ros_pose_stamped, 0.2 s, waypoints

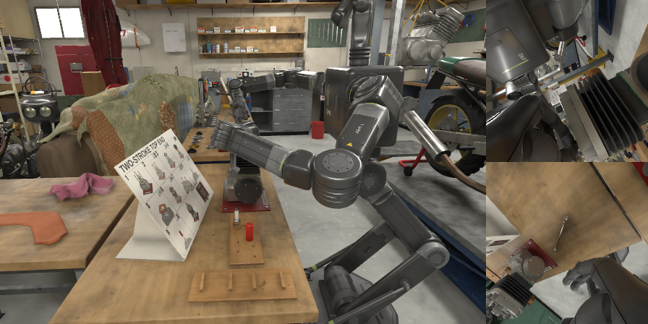R 410 -304 264, -26 97 0, 2 1 -100, 66, tips 15 6 124, 24 87 125, 6 88 126, -10 40 66, -21 39 59. L 403 85 247, 37 -89 -28, 92 38 0, 0, tips 15 -39 123, 16 -54 124, 6 -44 70, -10 -41 60, -21 -39 55. Base. Camera 363 1036 499, 3 -94 -33, -100 -3 -2
right_pose: {position: {x: 0.4105, y: -0.3035, z: 0.2643}, orientation: {x: -0.700, y: -0.100, z: 0.086, w: 0.702}}
right_gripper: {position: 0.0662}
right_thumb: {thumb_x: 0.0152, thumb_y: 0.0061, thumb_z: 0.1245}
right_index: {index_x: 0.0235, index_y: 0.0869, index_z: 0.1253}
right_middle: {middle_x: 0.0062, middle_y: 0.0876, middle_z: 0.1255}
right_ring: {ring_x: -0.0096, ring_y: 0.0404, ring_z: 0.0657}
right_little: {little_x: -0.0211, little_y: 0.0388, little_z: 0.0591}
left_pose: {position: {x: 0.4031, y: 0.0855, z: 0.2473}, orientation: {x: 0.443, y: 0.664, z: -0.336, w: 0.499}}
left_gripper: {position: 0.0000}
left_thumb: {thumb_x: 0.0153, thumb_y: -0.0395, thumb_z: 0.1229}
left_index: {index_x: 0.0165, index_y: -0.0540, index_z: 0.1242}
left_middle: {middle_x: 0.0063, middle_y: -0.0437, middle_z: 0.0697}
left_ring: {ring_x: -0.0100, ring_y: -0.0410, ring_z: 0.0599}
left_little: {little_x: -0.0214, little_y: -0.0395, little_z: 0.0549}
base: {forward: 0.0000, left: 0.0000, turn_left: 0.000}

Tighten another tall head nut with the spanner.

right_pose: {position: {x: 0.4113, y: -0.3040, z: 0.2640}, orientation: {x: -0.700, y: -0.101, z: 0.085, w: 0.701}}
right_thumb: {thumb_x: 0.0145, thumb_y: 0.0056, thumb_z: 0.1247}
right_middle: {middle_x: 0.0062, middle_y: 0.0879, middle_z: 0.1255}
right_ring: {ring_x: -0.0097, ring_y: 0.0401, ring_z: 0.0649}
right_little: {little_x: -0.0208, little_y: 0.0388, little_z: 0.0591}
left_pose: {position: {x: 0.4048, y: 0.0834, z: 0.2476}, orientation: {x: 0.443, y: 0.664, z: -0.337, w: 0.500}}
left_gripper: {position: 0.0190}
left_thumb: {thumb_x: 0.0151, thumb_y: -0.0225, thumb_z: 0.1242}
left_index: {index_x: 0.0148, index_y: -0.0710, index_z: 0.1250}
left_middle: {middle_x: 0.0062, middle_y: -0.0445, middle_z: 0.0706}
left_ring: {ring_x: -0.0103, ring_y: -0.0404, ring_z: 0.0652}
left_little: {little_x: -0.0210, little_y: -0.0391, little_z: 0.0589}
base: {forward: -0.0001, left: 0.0001, turn_left: 0.000}
